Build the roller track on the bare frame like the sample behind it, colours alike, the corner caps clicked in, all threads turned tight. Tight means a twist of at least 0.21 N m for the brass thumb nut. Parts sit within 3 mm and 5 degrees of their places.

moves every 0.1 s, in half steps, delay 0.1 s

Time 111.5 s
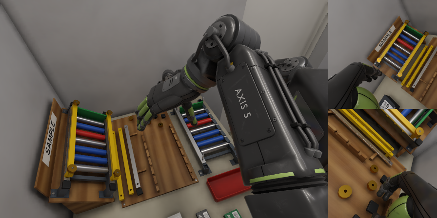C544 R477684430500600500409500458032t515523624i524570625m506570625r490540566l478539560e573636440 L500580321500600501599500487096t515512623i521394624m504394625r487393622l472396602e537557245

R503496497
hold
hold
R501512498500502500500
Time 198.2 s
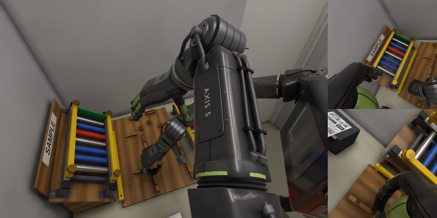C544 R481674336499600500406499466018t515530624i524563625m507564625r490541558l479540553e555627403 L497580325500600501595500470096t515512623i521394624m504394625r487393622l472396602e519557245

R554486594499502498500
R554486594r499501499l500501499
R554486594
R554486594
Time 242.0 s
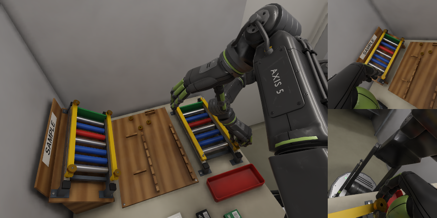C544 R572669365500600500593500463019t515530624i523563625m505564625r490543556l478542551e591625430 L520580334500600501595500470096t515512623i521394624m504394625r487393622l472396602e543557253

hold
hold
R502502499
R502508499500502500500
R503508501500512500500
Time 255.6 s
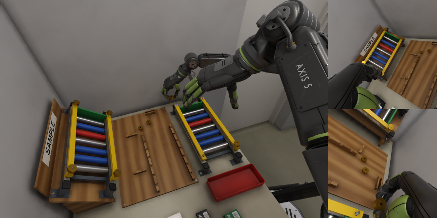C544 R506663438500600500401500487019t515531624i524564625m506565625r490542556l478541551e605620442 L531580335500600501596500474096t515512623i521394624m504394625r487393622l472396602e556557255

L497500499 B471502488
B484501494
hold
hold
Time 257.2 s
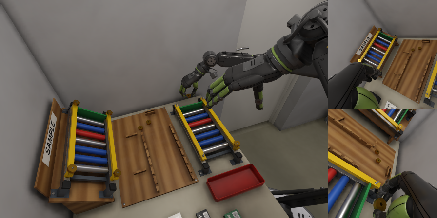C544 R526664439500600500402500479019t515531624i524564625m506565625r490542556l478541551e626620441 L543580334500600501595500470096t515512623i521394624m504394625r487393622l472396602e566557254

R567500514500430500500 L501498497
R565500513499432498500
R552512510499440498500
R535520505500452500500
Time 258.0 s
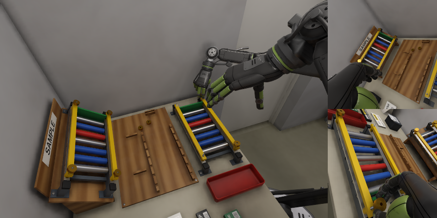C544 R546667444500600500447500415018t515531624i524564625m506565625r490543556l478541551e626620442 L543580335500600501595500470096t515512623i521394624m504394625r487393622l472396602e566557254

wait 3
R503496497
hold
R503498497
hold
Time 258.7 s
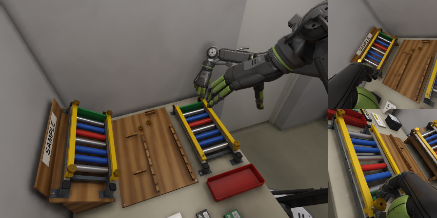C544 R547667444500600500447500415018t515531624i524564625m506565625r490543556l478541551e627620442 L543580335500600501595500470096t515512623i521394624m504394625r487393622l472396602e566557254

hold
hold
Li501500500r500508501l500501501
Li502500500m501500500r500538496l502520507
Li502500500m502500500r502563471l505552498
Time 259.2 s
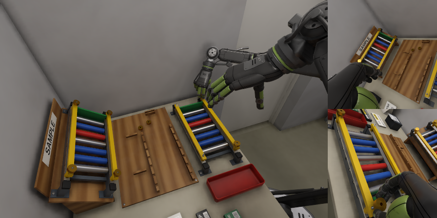C544 R547668444500600500447500415018t515531624i524564625m506565625r490543556l478541551e627620442 L543580335500600501595500470096t515512623i522395624m504394625r487399622l472397603e566557254

Lr502553450l507562471
Lr502526452l505541452
Lr501505473l502514462
Ll500500482
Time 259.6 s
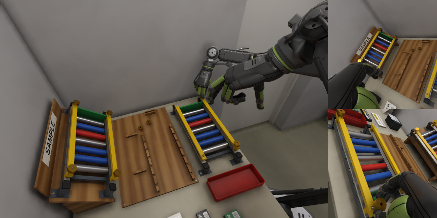C544 R547668444500600500447500415018t515531624i524564625m506565625r490543556l478541551e627620442 L543580335500600501595500470096t515512623i523394624m506394625r489460572l479462570e566557254

hold
Lt500489501i501515501m500512500r500500498l501499498
R506498498498500501500 Lt500488501
R506504499 Lt500486501i500513500m500512500
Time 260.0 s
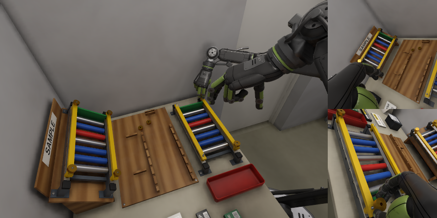C544 R547668444500600500447500415018t515531624i524564625m506565625r490543556l478541551e627620442 L543580335500600501595500470090t515506624i524404626m506400625r490460566l479461560e566557254

R504508500 Lt500488500i500511500m500512500
R501508497t502519494i498491497m500489495 Lt500487500i500512500m500512500
Lt500488500i500512500m500512500
Lt500489500i500512500m500512500
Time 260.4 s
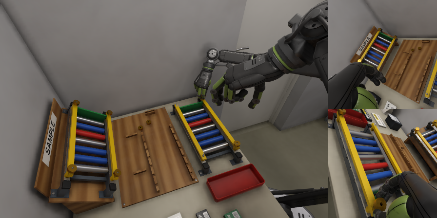C544 R547670445500600499447499415019t516531624i524564625m506565625r490543556l478541551e627621442 L543580335500600501595500470058t515490624i524419626m506416625r490460566l479461560e566557254

Lt500490500i500505500m500511500
Lt500492500i500504500m500505500
Lt500498500i500502500m500504500
Lt500501500i500501500m500501500
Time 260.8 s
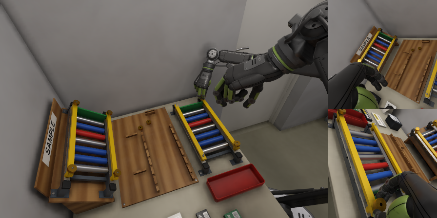C544 R547670445500600499447499415019t516530624i524564625m507565624r490543556l478541551e627621441 L543580334500600501595500470037t515479625i524427626m506427625r490460566l479461560e566557254

L504496494t500494499i500505499m500505499r500499499l500500499
Lt500496499i500502499m500502499r500499500
Lt501490498i499505499m500505499r500499498l500500498
Lt500502501i500498501m501498501r500500501l500500501
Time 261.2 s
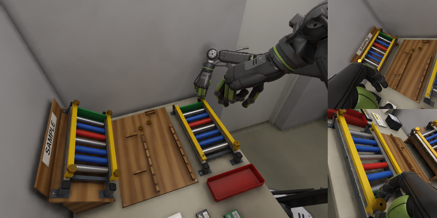C544 R547670445500600499447499415019t516530624i524564625m507565624r490543556l478541551e627621441 L544579334500600501595500470030t515475624i524431625m506430625r490460566l479461559e566557253

Ll500500501
Lt499505501
L504510505m500499500
L513536525496500502500
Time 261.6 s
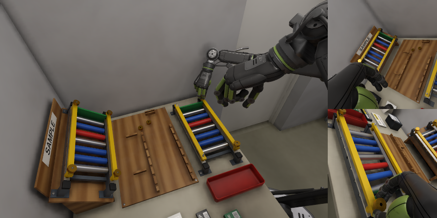C544 R547670445500600499447499415019t516530624i524564625m507565624r490543556l478541551e627621441 L544580334500600501595500470034t515477625i524429626m507429626r490460566l478461560e566557253

L528574553492500501500e473526558
L544604577492502501500e461548587
L565624589494506502500e463562599
L586624587498508501500e470568602
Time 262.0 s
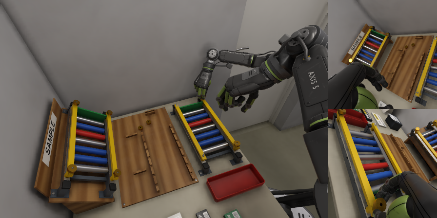C544 R547670444500600499447499415019t516530624i524564625m507565624r490543556l478541551e627621441 L549595345499600496595499469034t515478624i524429626m507429625r490460566l478461560e561563265

L596610576504510500500e479572597
R503496497500500500500 L590584557510510498500e490562576
R503496497 L567554534509508496500e496546550
L534524513e498528525
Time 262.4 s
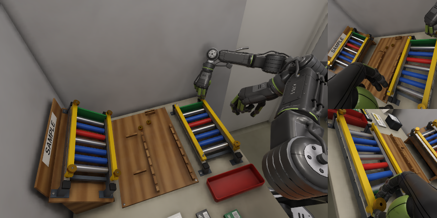C544 R547670445500600499447499415019t516531624i524564625m507565624r490543556l478541551e627621441 L567619362499600498593500463034t515478624i524429626m507429625r490460566l478461560e557577285

Le500510509
L503498497
hold
Rt500520493i499492498m499490496
R503500497 L501516497t500499500m500501500e502496499
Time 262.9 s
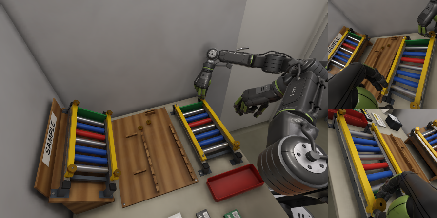C544 R547670445500600499447499415019t516531624i524564625m507565624r490543556l478541551e627621441 L572622365500600500592500462034t515478624i524429626m507429625r490460566l478461560e556580288

R503504497 L501546497e502496499
R503506497500506500500 L499574498e496520502
R501506497500518500500 L499592498e492546506
R501504497500540500500 L501602497e493556509
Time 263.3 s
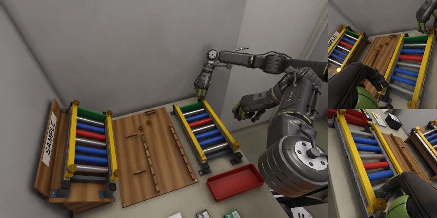C544 R547671445500600499446499416019t515531624i524564625m506565625r490543556l478541551e627622442 L571632365500600500592500462033t515477624i524429626m507429625r490460566l478461560e556581288

R503500497500570500500e570508531 L501600497503500501500e494570507
R504500498500586500500 L501592497e494576502
R503500497500586500500 L501578497e501558506
R503500497500582500500 L501568497e503544507
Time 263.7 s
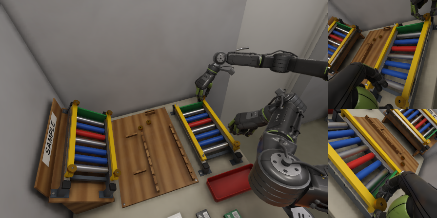C544 R548672444500600499414500449019t514531624i524564625m506566625r490543556l478541551e641623447 L571654365500600501592500462033t515477624i524429626m507429625r490460566l478461560e555595290

R503500497500580500500e528508505 L501540497e502524504
R501500497500580500500 L501512497
R503500497502584499500
R503500497502590499500
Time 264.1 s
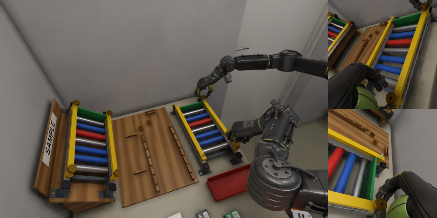C544 R547672444500600499400500508019t514531624i524564625m506566625r490543556l478541551e648624449 L571664365500600501592500462033t515477624i524429626m507429625r490460566l478461560e555601290

R501500497500594500500
R501500497500598500500t503519494
R501498497501602497500
R501498497501602497500
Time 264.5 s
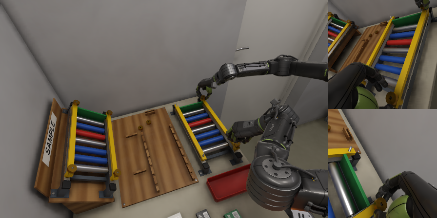C544 R547671444498600499429499570018t514531624i524564625m506566625r490543556l478541551e641629445 L571663365500600501592500462033t515477624i524429626m507429625r490460566l478461560e555601290

R501498497501596497500
R501498497501580497500e430504454 L501498497
R503498497502558499500
R503498497500530500500
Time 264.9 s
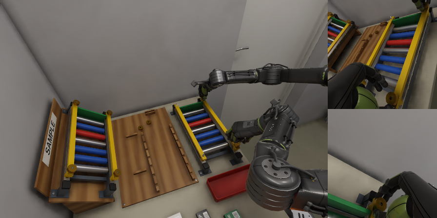C544 R547671444500600500485500599019t515531624i524564625m506566625r490543556l478541551e624633434 L571663365500600501592500462033t515477624i524429626m507429625r490460566l478461560e555601291

hold
hold
R504498498499492498500t501512497i499494499m500493498 L501506497t500498500i500502500m500501500
R504496498499478498500t500502500i500499500m500499500 L501514497t501492499i500505499m500504499r500500498l500500499
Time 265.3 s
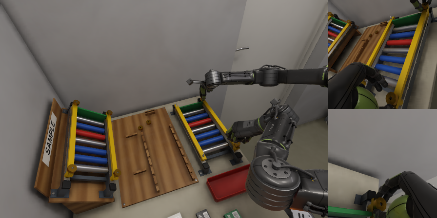C544 R547671444500600500505500600019t515531624i524564625m506566625r490543556l478541551e621633432 L571663365500600501592500462033t515477624i524429626m507429625r490460566l478461560e555601291

R502496499500440500500t499498500i500502500m500502500 L502514499t500496499i500503499m500502499r500500499
R502498499500404500500t499497500i500503500m500503500 L504514498t500501500i500501500m500501500l501500500
R504498498500388500500m500503500e586478558 L504512498t499503501r500500501
R504496498498384501500m500501500 L501512497
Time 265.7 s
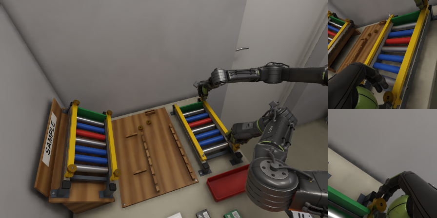C544 R547671444501600500464500593024t516528624i524566626m506567625r490543556l478541551e631632439 L571667365500600501592500462025t515472624i524433625m506432625r490460565l478461559e555603291

R503494497498390501500t500499500m500499500r500500501 L499510498
R500494496499398503500e548466529 L500508496
R498494496499406503500 L500506496
R499494498499414503500 L501504497
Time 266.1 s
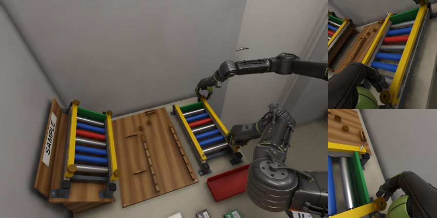C544 R548672444502600500407502537026t515527624i524568626m506568625r490542556l478541551e645626448 L571669365500600501592500462028t515475625i524432626m507432625r490460566l479461560e555605291

R500494500499420503500 L501504497
R500494500499420503500
R501494497501418502500r500499501l500499501
R501496497501418502500r500499502l500499504
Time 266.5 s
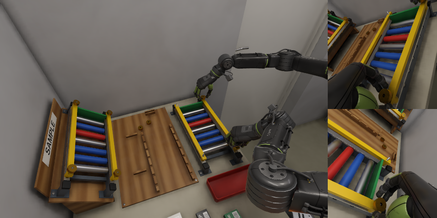C544 R547671444501600500403501475026t515527624i524568626m506568625r490543557l478541551e645623449 L571671365500600501592500462028t515475625i524432626m507432625r490460566l479461560e555606291

R500496496501424502500t500499500l500499503
R500498496500434500500r500499506
R501496497500458500500m500501500l501498503
Rr500500504
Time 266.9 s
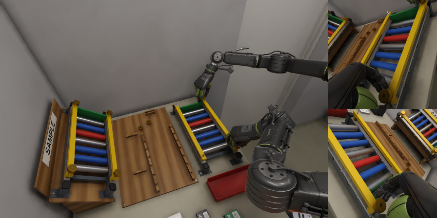C544 R547671444501600500431500427027t515526624i524568626m506568625r490541560l478540554e633623444 L571671365500600501592500462028t515475625i524432626m507432625r490460566l479461560e555606291

Rr500500502l501499503
Rr500500502
Rt500505500i499493500m500496500r500499502l500501502 L502498499501502502500t500493500i500505500m500505500
R501498497500506500500m500495500 L501500497501508502500
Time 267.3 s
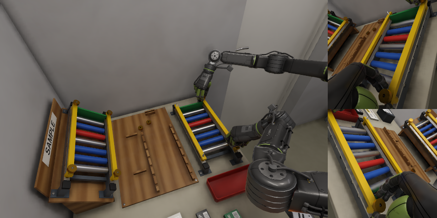C544 R547671444501600500436500423027t515526624i524568626m506569625r490541564l479538558e631623443 L571670365500600501592501462028t515475625i524432626m507432625r490460566l479461560e555606291

R504498498500518500500i500494499r500500501 L501500497500516500500t500498500i500506500m500505500
R504498498503546501500t499500500i500498499m500495500 L499498498500538500500t501492498i499503499m500502499
R502500499502572499500t501513496i499492497m500494497r500500499e564500527 L499500498500562500500t502478493i498510497m499508497r500500498l500500498e489474450
R504498498500584500500t503527490i497485495m500488494r500500497l500500497 L501498497500574500500t503465486i498515494m499513494r500500497
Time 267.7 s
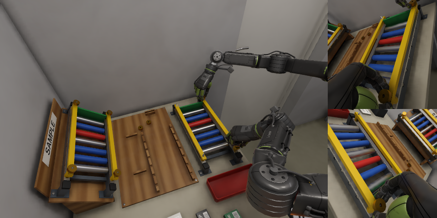C544 R547671444501600500424501435021t515528625i524563626m506565626r490540566l478539559e636624445 L571671365499600501585501448022t515473625i524436626m506436625r490460566l479461560e555604287

R504498498500584500500t505539482i496479492m499482491l501500497 L500498496500572500500t504463483i498517493m499514493l501500497
R502498499501582502500t506537483m499481491r500500497e531504506 L499498498500570500500i497518493r500500497e497468458
R502498499501580502500r500500497l501501498 L499498498500570500500t504465484r500500497l501500497
R502498499500582500500l501501498 L499498498500570500500i497519493m500514494r500500497
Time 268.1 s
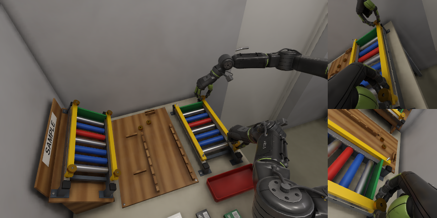C544 R547672444501600500400501491018t515531624i523562625m506565625r490540563l479539557e647623449 L571671365499600500546500411018t515469624i524436625m506438624r490460563l479461557e553598276

R502498499500582500500t504534485m499482492r500500497l500500498 L501498497500570500500t503466485m500513494r500500497l500500498e505430507
R502496499500572500500t503532486i498480492m499483492r500500497l500500498 L501498497500560500500t503467486i498518494m500513495r500500497l500500498
R504496500500556500500t503530487i498481493m500485493l500500498 L501498497500546500500t502469487m500512495l500500498e512438532
R504496498500546500500t503528488i498482493r500501497l500501498 L499496498500538500500t502471488i497517494r500499498l500499498e505480515
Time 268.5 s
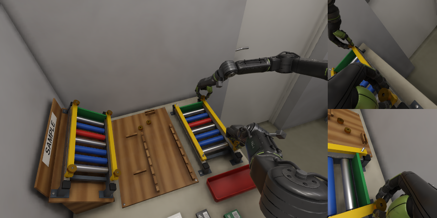C544 R547671444500600500412500548017t516531624i523562626m505564625r490540560l479540554e645626447 L571671365499600500497500400018t515469624i524436625m506437624r490460559l479461554e554584277

R501496497500542500500t502521493i497487496m501489496l500501498 L499498498500536500500t502472489i497516494m499511495
R501496497502542499500t502520493 L499498498500536500500t502473490i497515495m499510496e488570472
R501496497502546499500t502522492i496486495m500488495r500501499l500501499 L499498498500540500500t502474491r499499499l500499499e489594470
R501498497500564500500t502519494i497487496m500490496 L500498500500556500500i497514495e496610480
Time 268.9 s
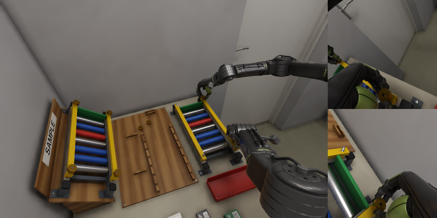C544 R547671444500600500433500574018t515530624i525562626m506565625r490541557l478541551e639629444 L571671365499600500469500405018t515470624i524436625m506437625r491459557l479460552e553588277

R502498499500582500500t502521493i497486495m499489495r499501499 L499498498500572500500t501475491m500509496l500499499e503602507
R503496497499582498500t503519494i497488496m499490496r499501499 L501498497500584500500r500499499
R503498497499574498500t503522492i496487495m499489495r499502499 L499498498498594501500i498515495
R503498497500550500500t504526490i496485494m500487494 L501498497498590501500t501472489i498517494m500511495r500498499
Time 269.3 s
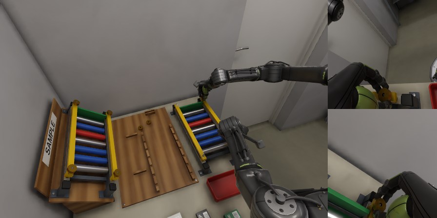C544 R547671444500600500482500598018t515530624i525562626m506564625r490542556l478542551e627632437 L571671365500600501427500432019t515469625i524435625m506437625r490458556l478459551e554607278

Rt504527489i496484494r500501500 L501498497500578500500t501471488i498518494m500512495
R505496498500504500500t504530488i497482494m500485494 L501496497500552500500t502470488i497518494e512498552
Rt504531487i497481493m500485493 L501496497498522501500
R503496497t503532486
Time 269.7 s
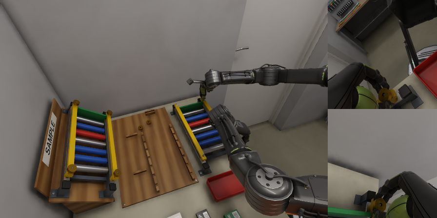C544 R547671444500600500505500600018t516530624i524562626m506564625r490543556l478542551e622632433 L571671366500600501402500480018t515469624i525436625m507437625r490457556l478459551e556610291

Rt502530487i495482493m500486494 Lt502472489i497517494
Rt501525491i495485494m500489495 Lt502473490i497516495m499511496
R501498497499494498500t501512497i498493498m500494498 L503496497501496502500t501487496i499508498m499505498
R503498497499486498500t501500500i501500500m500499500 L503494497501488502500t500501500i500499500m501500500
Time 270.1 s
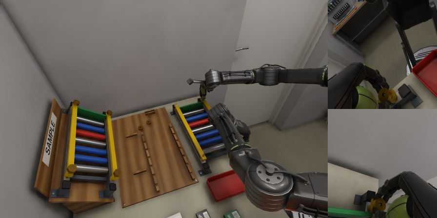C544 R547671444500600500505500600017t516530624i525562626m506564625r490543556l478542551e622632432 L571671365500600500402500482018t515469624i524436626m507437625r490457556l478459551e556609292

R503498497500456500500t501498500i502502500m500502500 L503494497500462500500t500502500i500498500m500498500
R503498497500416500500t500496500i501504500m500504500e565488548 L503496497500430500500t500504500i500496500m500496500
R503498497500394500500i501504500m500504500 L503498497500410500500i500496500m500496500
R503498497500386500500t499497500m500502500 L503498497500404500500m500497500e489472430
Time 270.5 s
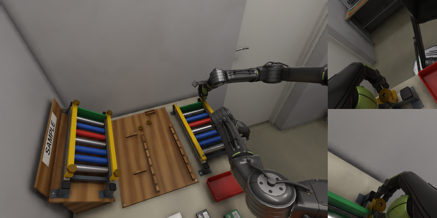C544 R547672444501600500471500596023t518527624i526565626m506566625r490543556l478542551e629631438 L571670366499600500411499455025t514473625i524433626m507434625r490457556l478459551e555609284

R503496497501398502500t499499500i499504500m500499500r500499502l500499501 L503498497502414499500t501502500i500499500m500499500r500501502l500501501e492452451
R502494499499418503500m500499500r500500503 L501498497502432499500t501501500i499501500r500504504l500502505
R500496500498432501500t499500500i498501499r500500504l501497503e530474520 L499498498500442500500r500501505l500501504
R500498500498436501500 L501498497500446500500r500501503
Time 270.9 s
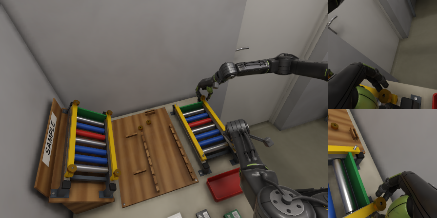C544 R548671444501600500414501550029t517525624i526569626m506568625r490543558l478541552e644626447 L571670365499600500455500411029t515475625i524431626m507431625r490458558l478460552e553600273

R499496498501436502500l501499502 L503498497502446499500r500499504l501501504e500478496
R502496499501436502500r500500502l500500502e503496503 L506498498502446499500l501501504e499530483
R502496499500436500500t499500500e494490502 L504498498502446499500r500499503l501501504e504568479
R501496497500434500500i499500500r500497504l500501503 L499498498500442500500r500500502e505582487
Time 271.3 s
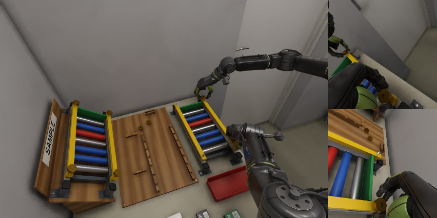C544 R547672444501600500400501504028t516525624i525569625m506568625r490543561l479539555e647623449 L572671365500600500494500400029t515475625i524432626m507431625r490459563l479461558e553597271

R501496497500426500500m500501500r500498504l500501503 L499498498500436500500
R501498497500420500500r500498503 L499498498501432502500r500501501
R501498497500422500500l500500502 L502498499501424502500r500501501
R503496497501428502500r500500501 L502498499500412500500
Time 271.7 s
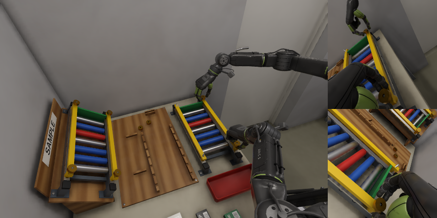C544 R547672444501600500409501458029t515525624i524569625m506568625r490541565l478540558e641622448 L571670365500600500534500406029t515475625i524432626m507431625r490459565l479461560e554611271

R502496495501450502500 L502498499500414500500
R502496495500478500500 L504498498501424502500
L504498498501450502500e513514549
Rl501499501 L504498498498480501500
